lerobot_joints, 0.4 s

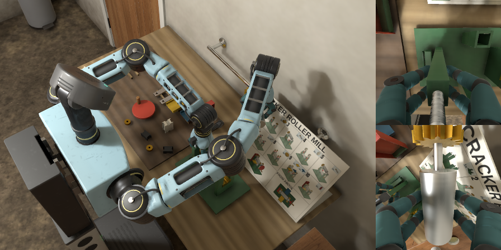R joints 109 17 -95 51 -77 102 -112, 593 -150 1092, -1 -1 -100, 83 -55 0, 42, tips 19 -29 130, 19 29 131, -19 29 131, -19 -29 131. L joints 107 -3 -110 85 -70 72 -8, 406 -90 926, -1 1 -100, 0 -100 -1, 17, tips 19 17 131, 19 -16 130, -19 -16 130, -19 17 130. Torso joints 676. Base. Camera -42 -641 2119, 33 47 -82, 81 -58 -1
{"right_j1.pos": 108.6, "right_j2.pos": 17.1, "right_j3.pos": -95.0, "right_j4.pos": 50.7, "right_j5.pos": -77.0, "right_j6.pos": 102.1, "right_j7.pos": -112.5, "right_grip.pos": 38, "right_thumb_x.pos": 18.7, "right_thumb_y.pos": -29.2, "right_thumb_z.pos": 130.2, "right_index_x.pos": 18.6, "right_index_y.pos": 29.3, "right_index_z.pos": 130.9, "right_middle_x.pos": -18.6, "right_middle_y.pos": 29.2, "right_middle_z.pos": 130.9, "right_ring_x.pos": -18.6, "right_ring_y.pos": -29.3, "right_ring_z.pos": 130.7, "left_j1.pos": 106.9, "left_j2.pos": -3.1, "left_j3.pos": -109.7, "left_j4.pos": 84.8, "left_j5.pos": -70.3, "left_j6.pos": 72.5, "left_j7.pos": -8.1, "left_grip.pos": 15, "left_thumb_x.pos": 18.5, "left_thumb_y.pos": 16.9, "left_thumb_z.pos": 130.6, "left_index_x.pos": 18.6, "left_index_y.pos": -16.2, "left_index_z.pos": 130.0, "left_middle_x.pos": -18.6, "left_middle_y.pos": -15.9, "left_middle_z.pos": 130.0, "left_ring_x.pos": -18.6, "left_ring_y.pos": 17.1, "left_ring_z.pos": 130.2, "t1.pos": 676.3, "forward.pos": 0.0, "left.pos": 0.0, "turn_left.pos": 0.0}

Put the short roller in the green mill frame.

{"right_j1.pos": 109.2, "right_j2.pos": 17.4, "right_j3.pos": -94.7, "right_j4.pos": 51.2, "right_j5.pos": -76.8, "right_j6.pos": 102.4, "right_j7.pos": -112.2, "right_grip.pos": 24, "right_thumb_x.pos": 18.6, "right_thumb_y.pos": 1.5, "right_thumb_z.pos": 117.8, "right_index_x.pos": 18.6, "right_index_y.pos": -15.7, "right_index_z.pos": 106.9, "right_middle_x.pos": -18.6, "right_middle_y.pos": -15.8, "right_middle_z.pos": 106.9, "right_ring_x.pos": -18.6, "right_ring_y.pos": 15.7, "right_ring_z.pos": 107.7, "left_j1.pos": 106.8, "left_j2.pos": -3.0, "left_j3.pos": -109.9, "left_j4.pos": 85.4, "left_j5.pos": -70.6, "left_j6.pos": 72.0, "left_j7.pos": -7.6, "left_grip.pos": 17, "left_thumb_x.pos": 18.5, "left_thumb_y.pos": 19.1, "left_thumb_z.pos": 130.6, "left_index_x.pos": 18.6, "left_index_y.pos": -18.5, "left_index_z.pos": 130.0, "left_middle_x.pos": -18.6, "left_middle_y.pos": -18.2, "left_middle_z.pos": 130.1, "left_ring_x.pos": -18.6, "left_ring_y.pos": 19.4, "left_ring_z.pos": 130.3, "t1.pos": 676.9, "forward.pos": 0.0, "left.pos": -0.1, "turn_left.pos": 0.0}
